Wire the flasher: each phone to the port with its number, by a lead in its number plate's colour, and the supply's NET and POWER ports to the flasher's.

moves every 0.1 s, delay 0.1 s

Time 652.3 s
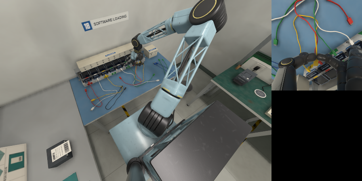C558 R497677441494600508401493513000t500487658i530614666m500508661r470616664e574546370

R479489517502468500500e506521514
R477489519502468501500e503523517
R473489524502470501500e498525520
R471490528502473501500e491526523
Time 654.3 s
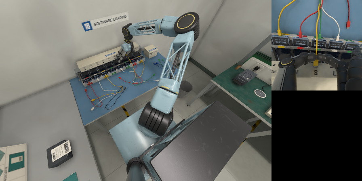C558 R475671464489599505418494443000t500487658i530617664m500508661r470613666e566566388

R497499503
R497498503
R497498504
R496499505
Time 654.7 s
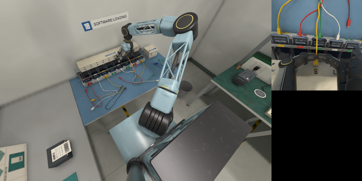C558 R474671465489599505418494442000t500487658i530617664m500508661r470613666e565567389

R496499506i500501499r500501499
R495499506t500504498m500494497
R495499506m500493496
Rt500505497
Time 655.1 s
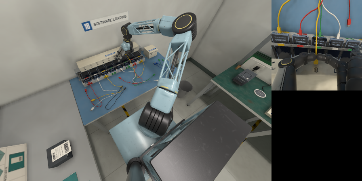C558 R473670467490599505418494443000t500487658i530616665m500508660r470613666e564567390

R495500504m500491495r500499501
Rt500506497i500502498
Rm500490494r500498502
R498500502
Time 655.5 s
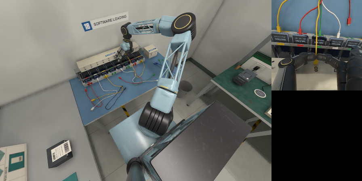C558 R473670467490599505418494443000t500486658i530614666m500508660r470613666e563567390

R499500500t500507496i500503498m500489493r500497502
R500500498e503502499
R501500496t500508495i500503498m500487492e504502499
R502500496t500509495i500501499r500498501
